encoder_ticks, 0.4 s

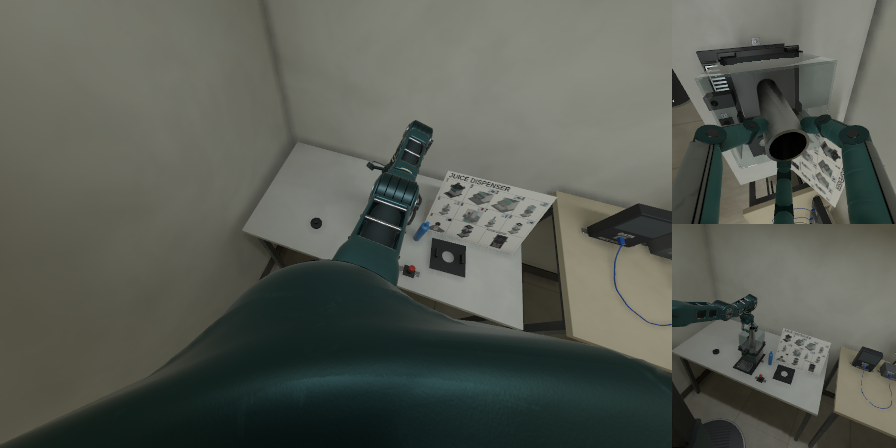R joints 32 59 29 12 -108 34, 562 -308 320, 12 -27 -96, 42 -86 30, 44, tips 0 -30 152, 27 15 152, -27 16 152. Torso joints 836. Base. Camera 96 -9 992, 47 -7 -88, -15 -99 0
2417,2721,2380,2185,821,2430,44,0,-30,152,27,15,152,-27,16,152,836,0,0,2048

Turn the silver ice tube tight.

2425,2708,2407,2317,1023,3035,29,0,-14,147,9,5,144,-7,6,144,836,0,0,2048
